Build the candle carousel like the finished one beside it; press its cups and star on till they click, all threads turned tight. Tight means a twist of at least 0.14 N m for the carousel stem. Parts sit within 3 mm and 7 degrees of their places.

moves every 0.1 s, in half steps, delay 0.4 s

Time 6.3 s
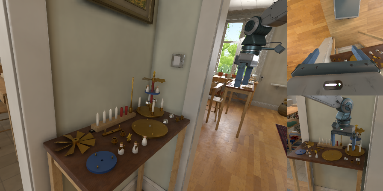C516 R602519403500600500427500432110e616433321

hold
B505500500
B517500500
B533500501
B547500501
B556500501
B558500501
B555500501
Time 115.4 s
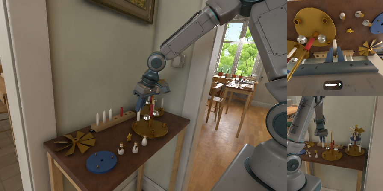C516 R497558401477596516443500418012e573445373

R508502502
hold
hold
hold
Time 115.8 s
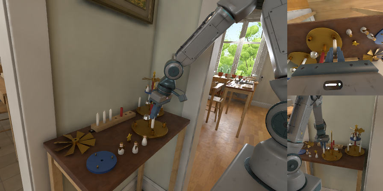C516 R512564400478596516440500420012e578441368

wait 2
R500508500
R502516499
R502520499
R500520500
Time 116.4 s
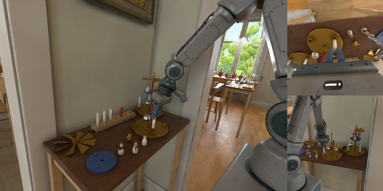C516 R512564400478596517439500421012e579441367

R500520500
R500520500
R500512500e497508509
R500504500e503504508
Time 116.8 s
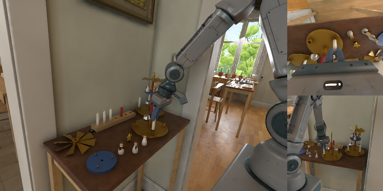C516 R512566400478596517439500420012e577442368

Re502502503
hold
hold
R500500500500500500511
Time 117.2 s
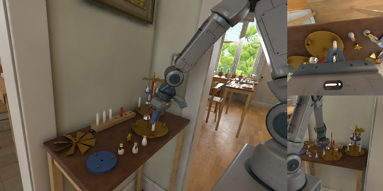C516 R512570400478596516439500421012e575443370

hold
hold
hold
hold
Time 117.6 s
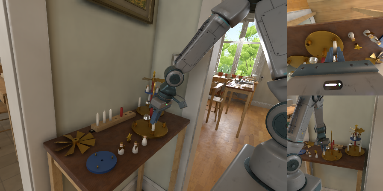C516 R512570400478596517439500421012e575443370

hold
R500474500
R500442500
R498406501500502500500
R492394498500504500500
R463420492500508500500
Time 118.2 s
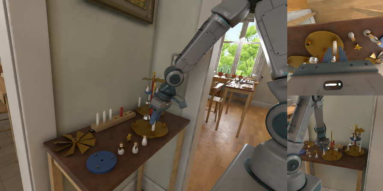C516 R512570400478596517439500421023e575443370

R432464489500510500500
R404510505499510498500
R394536526499508498500
R391542546500508500500
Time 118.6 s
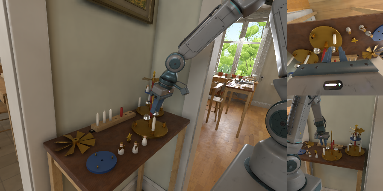C516 R512554400478596517438500421023e584438362

R392534559501508502500e421566573
R394528565501508502500
R396528568501508502500
R400526563501506502500
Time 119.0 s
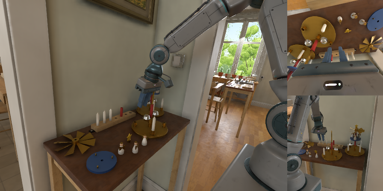C516 R495552401480596518433500426023e574443368

R410522556501506502500
R436516544
R458510531
R479504515501502502500
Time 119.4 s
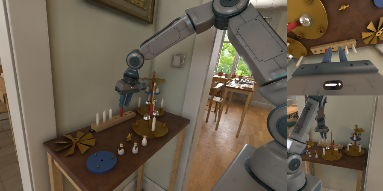C516 R473558413481596519429500430023e557457382

hold
R500500500500500500500
hold
hold
